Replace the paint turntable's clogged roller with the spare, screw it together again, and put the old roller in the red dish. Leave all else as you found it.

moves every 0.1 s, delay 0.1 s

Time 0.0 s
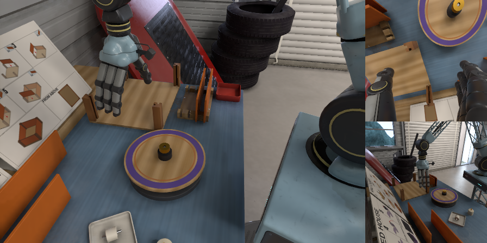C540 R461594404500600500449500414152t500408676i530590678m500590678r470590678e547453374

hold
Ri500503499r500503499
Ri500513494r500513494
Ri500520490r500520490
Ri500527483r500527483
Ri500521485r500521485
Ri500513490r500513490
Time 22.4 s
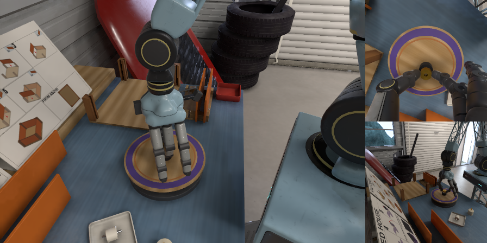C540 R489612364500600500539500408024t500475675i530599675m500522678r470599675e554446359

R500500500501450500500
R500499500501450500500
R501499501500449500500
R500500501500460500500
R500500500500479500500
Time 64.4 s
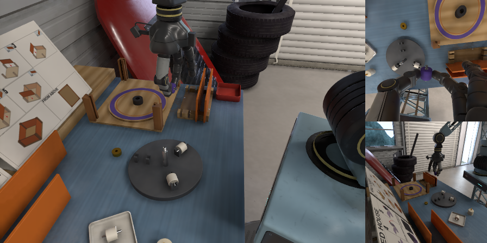C540 R495583396500600499537501593023t500476676i530594676m500522678r470597675e567441342

R536501547501509500500
R536501546501509499500
R537501546501509499500
R536501546501510499500
R537503546501510500500
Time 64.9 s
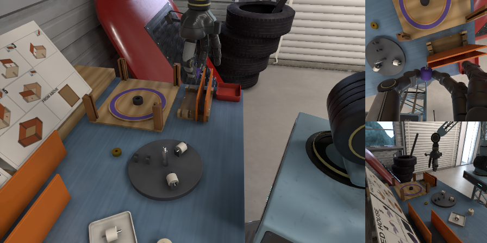C540 R514583420500600499552501585023t500476676i530594677m500522678r470595676e568441347

R536506546500509500500
R536509546500509499500
R535512545501509499500
R534515543501509499500
R534521542501510500500
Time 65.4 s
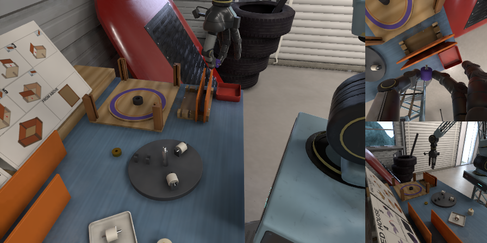C540 R532587443500600499566501575023t500476676i530594677m500522678r470595676e561444357

R532528540501510500500
R528535535501509500500
R523541529501509499500
R516547522501509499500
R511549514501509500500
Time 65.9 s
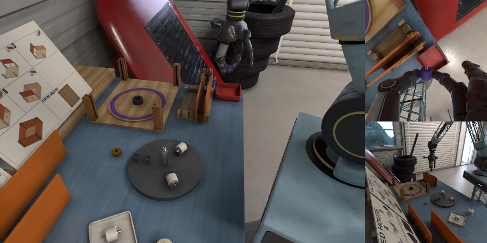C540 R547604462500600499578501563023t500476676i530594677m500522678r470595676e549453377

R505542506501506500500
R501530501501503500500
R499516498
hold
hold
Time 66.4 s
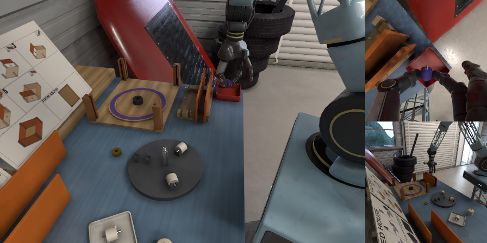C540 R549620464500600499582500557023t500476676i530594677m500522678r470595676e543462391

hold
hold
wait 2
R501508500
R501516500
R501520500500501500500
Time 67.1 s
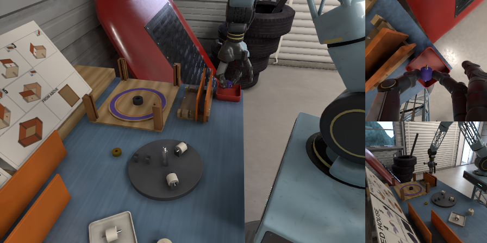C540 R549622464500600500582500557023t500476676i530594677m500522678r470595676e543462391

R500518500
R500513500
R500509500
R500506500
R500504500
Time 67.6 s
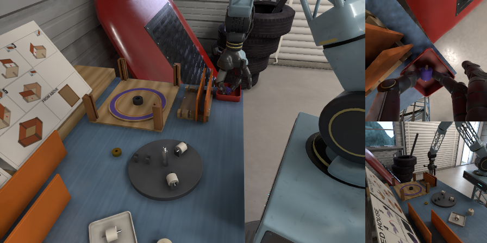C540 R549630464500600499582500557023t500476676i530594677m500522678r470595676e542466397

R500503500
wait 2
Rt500504499m500494498
R500500500t500499500m500499500
R500500500500499500500m500501500
Rt500499500
Rt500499500m500501500
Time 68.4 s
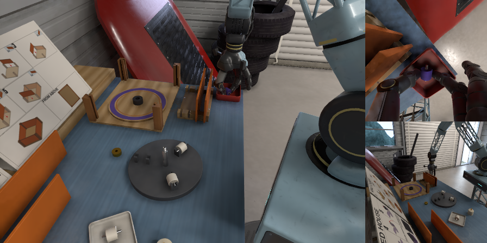C540 R549631464500600500582500557025t500475676i530594677m500523678r470595676e542467398

R500498500t500499500m500501500
R500489500t500495500i500502499m500505500r500502499
R500478499t500494500i500516492m500505500r500515492
R498467497500498500500t500496500i500517491r500517491
R496462492500495500500i500516490r500516490
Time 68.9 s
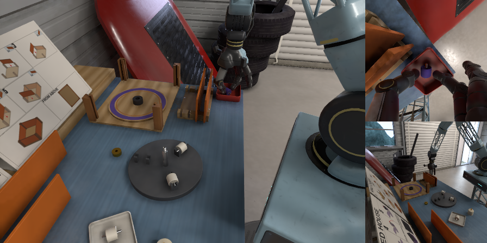C540 R549626464500600500582500557034t500471676i530599674m500528678r470599674e542464395

R489459482500492500500i500513491r500515489
R482461469500490500500i500513490r500512490
R476467459500489500500r500509493
R473475455499488500500i500505496
R472481452499488499500
